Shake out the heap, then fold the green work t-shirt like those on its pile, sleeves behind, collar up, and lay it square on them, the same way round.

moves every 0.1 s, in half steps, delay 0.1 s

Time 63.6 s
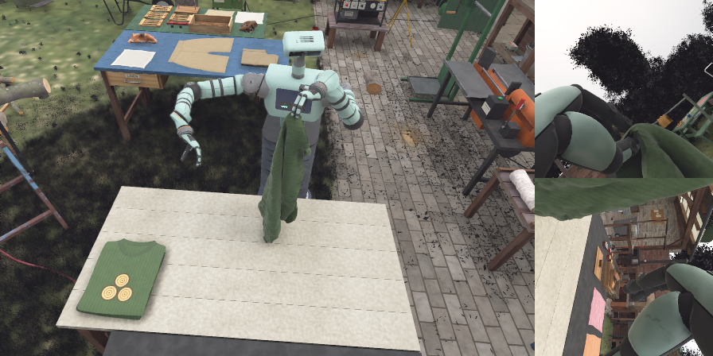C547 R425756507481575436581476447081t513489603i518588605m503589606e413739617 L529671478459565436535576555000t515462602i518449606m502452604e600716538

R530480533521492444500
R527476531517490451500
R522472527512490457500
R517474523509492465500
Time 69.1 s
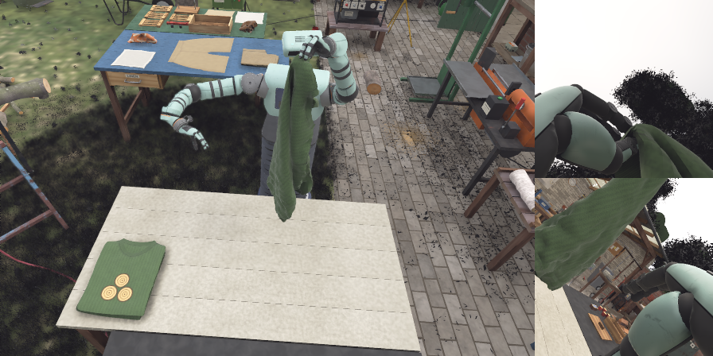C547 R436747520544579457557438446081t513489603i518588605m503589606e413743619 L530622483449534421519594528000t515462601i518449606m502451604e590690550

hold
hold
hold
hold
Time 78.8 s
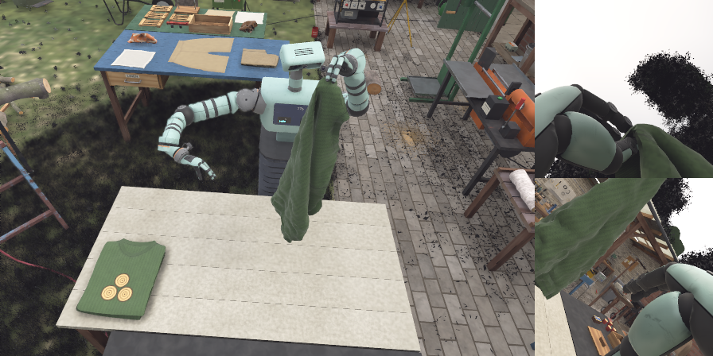C547 R447747475550579464564439454081t513489603i518588605m503589606e411743571 L546623452460534415515594531000t515462601i518449606m502451604e596690527

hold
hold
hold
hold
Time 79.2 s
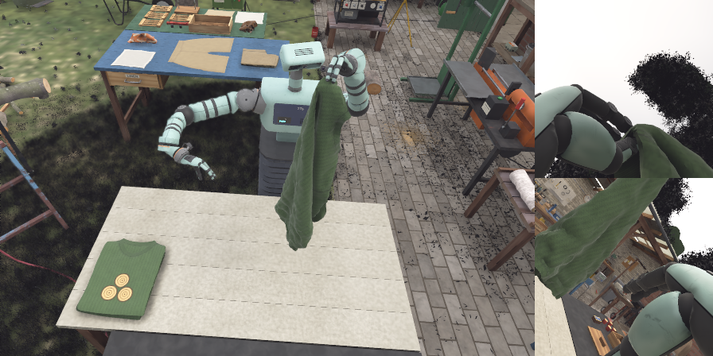C547 R447747475550579464564439454081t513489603i518588605m503589606e411743571 L546623452460534415515594531000t515462601i518449606m502451604e596690527

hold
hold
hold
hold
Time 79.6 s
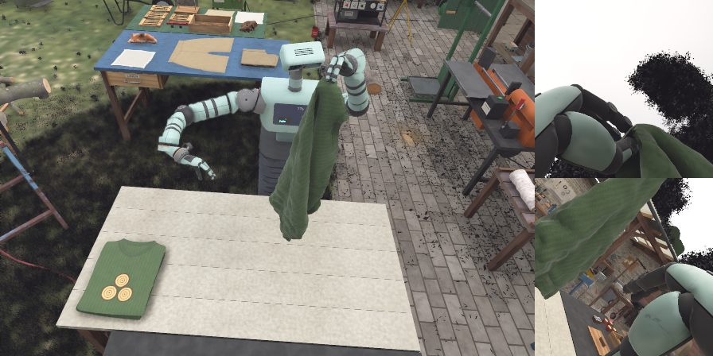C547 R447747475550579464564439454081t513489603i518588605m503589606e411743571 L546623452460534415515594531000t515462601i518449606m502451604e596690527

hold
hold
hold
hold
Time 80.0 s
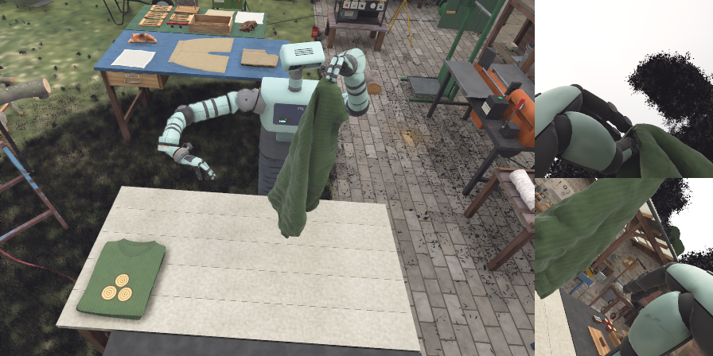C547 R447747475550579464564439454081t513489603i518588605m503589606e411743571 L546623452460534415515594531000t515462601i518449606m502451604e596690527

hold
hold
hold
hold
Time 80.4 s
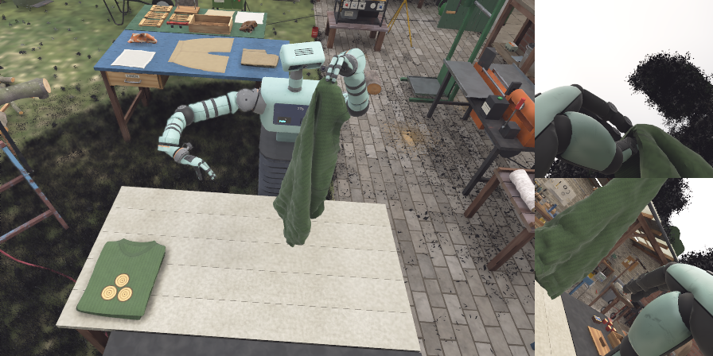C547 R447747475550579464564439454081t513489603i518588605m503589606e411743571 L546623452460534415515594531000t515462601i518449606m502451604e596690527

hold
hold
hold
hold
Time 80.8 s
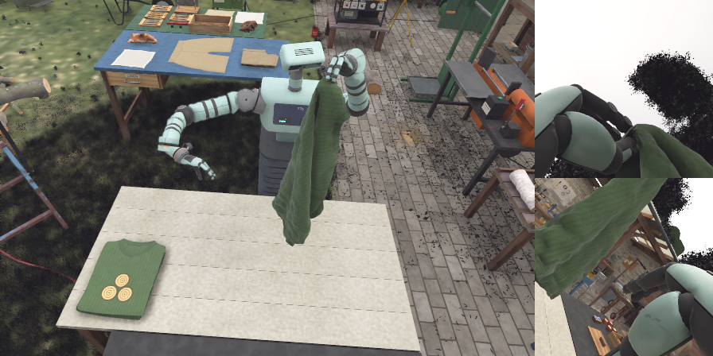C547 R447747475550579464564439454081t513489603i518588605m503589606e411743571 L546623452460534415515594531000t515462601i518449606m502451604e596690527

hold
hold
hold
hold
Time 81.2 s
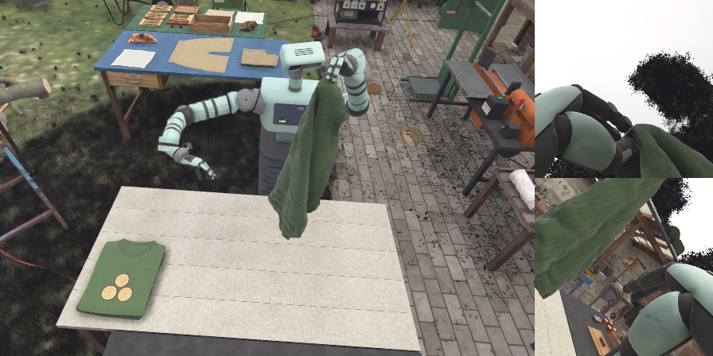C547 R447747475550579464564439454081t513489603i518588605m503589606e411743571 L546623452460534415515594531000t515462601i518449606m502451604e596690527

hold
Le488506498
Le474512495
Le468514494
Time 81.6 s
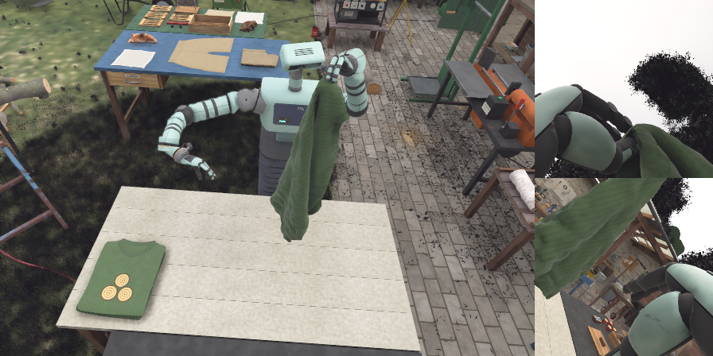C547 R447747475550579464564439454081t513489603i518588605m503589606e411743571 L547622452460534415515594530000t515462601i518449606m502451604e595690527

Le467512496
Le467512498
R503494503500498500500 L504504512500506500500
R504492501500496500500 L507512522500512500500
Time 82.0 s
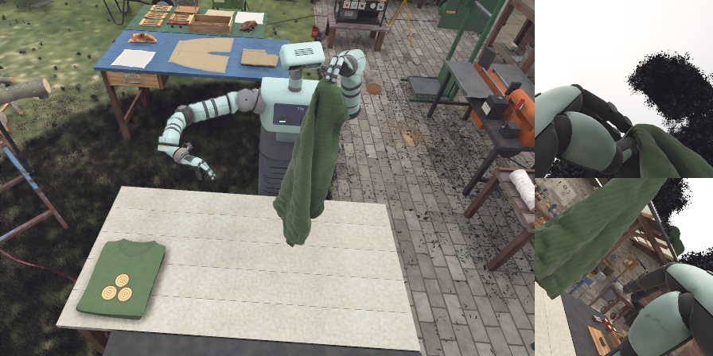C547 R447747475550579464564439454081t513489603i518588605m503589606e411743571 L546623452459534415515594531000t515462601i518449606m502451604e588693526

R504490500498494499500e509514482 L510516525500516500500
R504488500498494499500e510518480 L508518524503520499500
R504490501500494500500e510514480 L505518526503520499500
R502490501501494498500e510510480 L505518527503518499500e502526488
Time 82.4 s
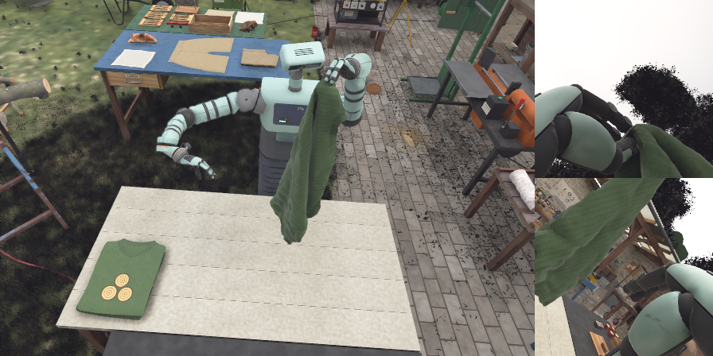C547 R448746475552578466566438457081t513489603i518588605m503589606e412744568 L547627457449535422520594529000t515462601i518449606m502451604e590699522

R500488500499494497500e510506480 L504516529503520499500
R502490501498494499500e512510481 L505516527501520498500
R504488501498494499500e512510481 L507518526501518498500
R504488501498494499500e510506478 L507518526503518499500
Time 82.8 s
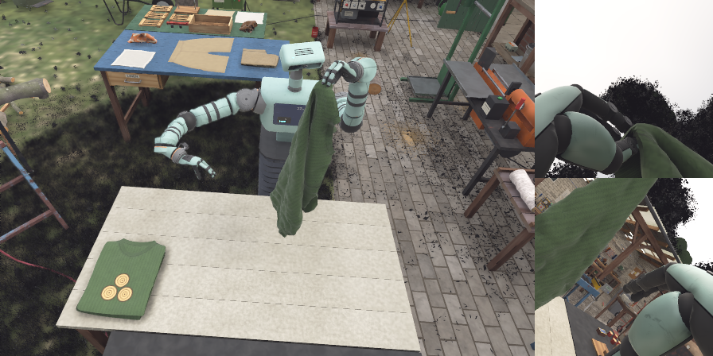C547 R447744475554578468567437460081t513489603i518588605m503589606e414746565 L547632463439537430525593527000t515462602i518449606m502451604e592705520

R504490501500494500500e512508481 L506518524503520499500
R504490501500494500500e512506479 L506518524503520499500
R502488501498494499500e512504479 L505518527503520499500
R502488501499494497500e512504479 L505518527503520499500
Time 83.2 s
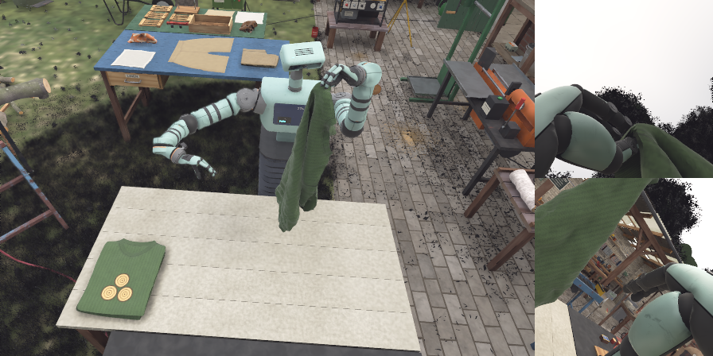C547 R448743474556577470568436464081t513489603i518588605m503589606e416748561 L547637468430539440530592525000t515462602i518449606m502452604e593710518

R502490501501494498500e512502479 L505516526503520499500
R502490501500494500500e512500479 L506516524503518499500
R504490500e512502481 L505512521501520498500
R506492500500496500500e513504483 L504506519501520498500
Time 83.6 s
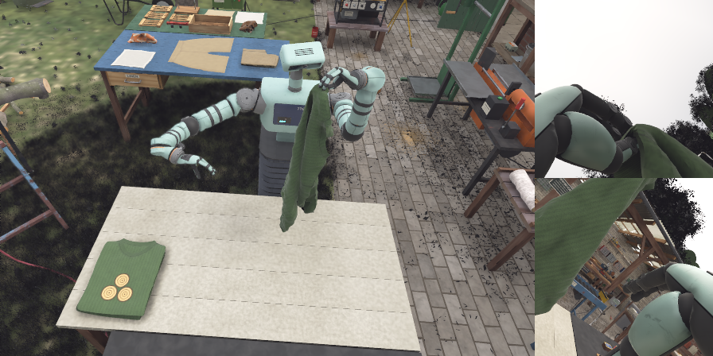C547 R448741474558577473569436467081t513489603i518588605m503589606e418748558 L547641473423540451534591521000t515462602i518449606m502452604e595714517

R506492502498494499500e513504482 L504502517501520498500
R506492502498494499500e513504483 L504500517501520498500
R506492502500496500500e513502483 L505500515499520497500
R506492502500496500500e513502483 L505500515501520498500
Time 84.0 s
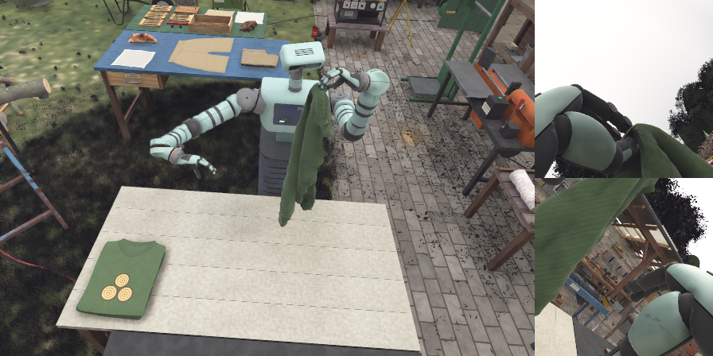C547 R448740474560576474570435470081t513489603i518588605m503589606e420749555 L547642477417542464539591516000t515462602i518449606m502452604e595714517

R506492502500496500500e513500483 L503500514501520498500
R508494501500494500500e515502484 L503502516501520498500
R508494501500494500500e513500482 L504500517501520498500
R506494502500496500500e513500483 L505502515501520498500
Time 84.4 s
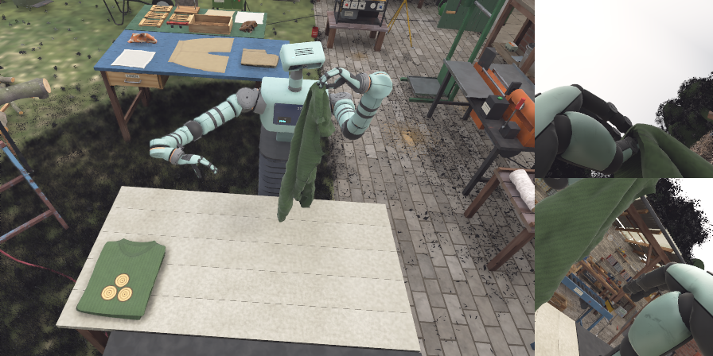C547 R449740473561576477571435473081t513489603i518588605m503589606e422750552 L547643480413544477542590510000t516462602i518449606m502452604e595712517

R506492502498496499500e513500483 L503500514499520497500
R506492502498496499500e513498483 L503500516499520497500
R506494502500496500500e513498482 L503502516501520498500
R506492502500494500500e515496482 L503502514501520498500
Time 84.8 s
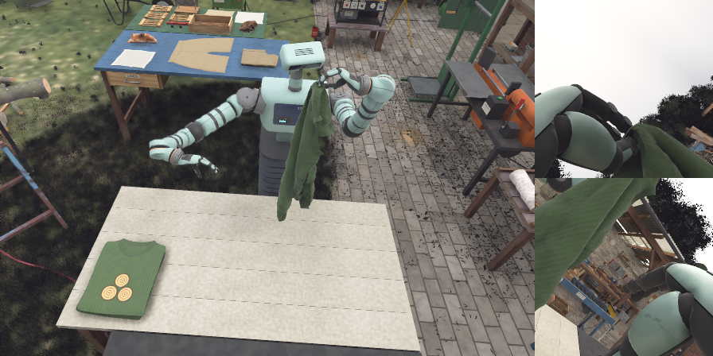C547 R450739473562575478571434475081t513489603i518588605m503589606e425750549 L547644482411545489545589504000t516462602i518449606m502452604e595709518

R506492500500494500500e515494482 L503502514501520498500
R506492500500496500500e513496483 L504500517501520498500
R507494503500496500500e512498485 L504502517501520498500
R507494503500496500500e514496486 L503502516499518497500t503469479
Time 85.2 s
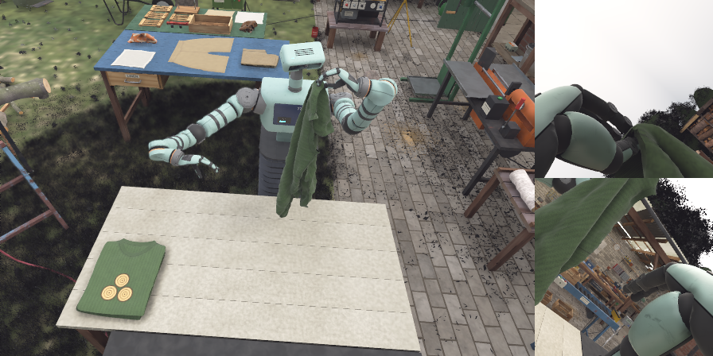C547 R450738473563575481572434478081t513489603i518588605m503589606e427749546 L547645485411546503546589497000t516462602i518449606m502452604e594706519

R506492502498496499500e513492483 L503500516499518497500
R506492502498494499500e515492484 L503500516501520498500
R506494502500494500500e515492482 L503502516501520498500
R506492500500496500500e515492484 L503502514501520498500
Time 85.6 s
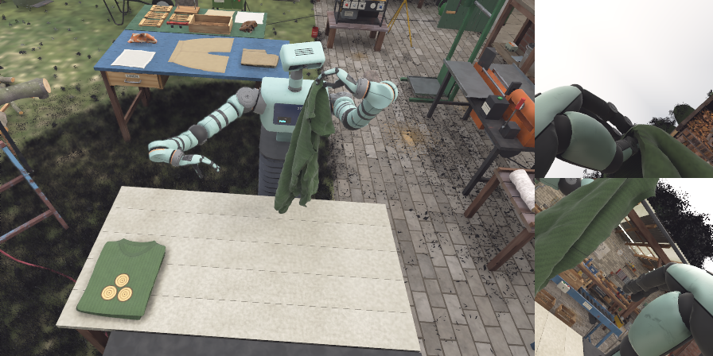C547 R451737473564575483572434481081t513489603i518588605m503589606e429749544 L547646488414548516547588490000t516462602i518450606m502452604e594702521

R506492500500496500500e514492486 L503502516501520498500m502511495
R507492503500496500500e514492486 L502502518501520498500
R507492505500496500500e512492485 L503502516499518497500
R506494502500494500500e514488486 L506502519499518497500
